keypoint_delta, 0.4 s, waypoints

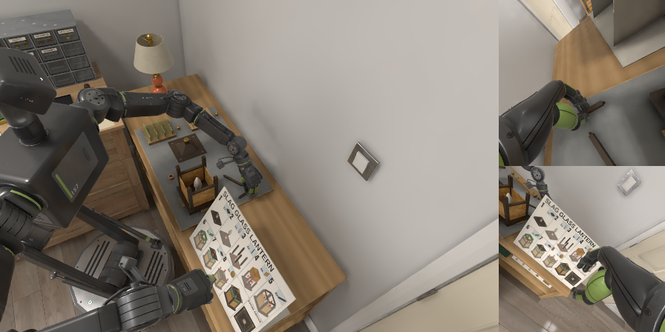R -77 787 214, 0 100 1, 77 -1 64, 41, tips 15 19 124, 24 75 126, 6 75 125, -10 41 66, -22 39 59. L 80 1105 732, 0 100 2, -67 -1 75, 4, tips 15 -38 124, 25 -56 125, 7 -57 125, -10 -41 57, -21 -38 54. Base. Camera 1130, 6 78 62, 100 -8 0

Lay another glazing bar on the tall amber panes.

R500500500496500497503500503t500500500i500501500r500500500l501500499 L457352501499501490502501508t504476490i497512495m498512494r500500500l501500500 B500500500
